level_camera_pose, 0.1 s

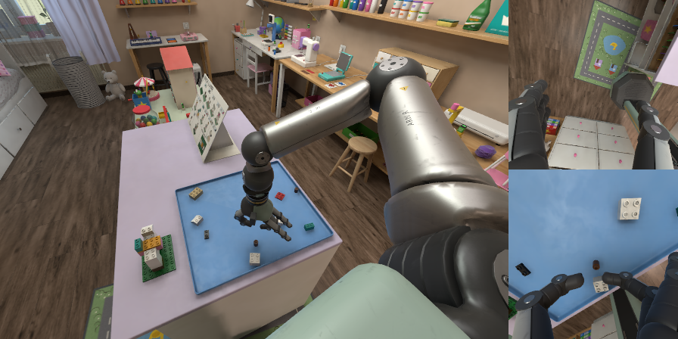R 7 590 356, -1 100 0, 98 1 -22, 23, tips 0 -22 129, 23 102 130, 0 19 130, -23 103 129. L -666 342 -60, 0 100 0, 85 0 52, 126, tips 0 76 145, 23 -74 147, 0 -74 147, -23 -74 147. Base. Head -32 43. Camera 672, 0 69 72, 100 0 0
R502648339499600500598501478023t500500500i500500500m500500500r500500500 L334585235500600500585500552126t500500500i500500500m500500500r500500500 B500500500 E500500

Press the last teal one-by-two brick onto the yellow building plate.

R517650342499600500600501495023t500499500m500499500
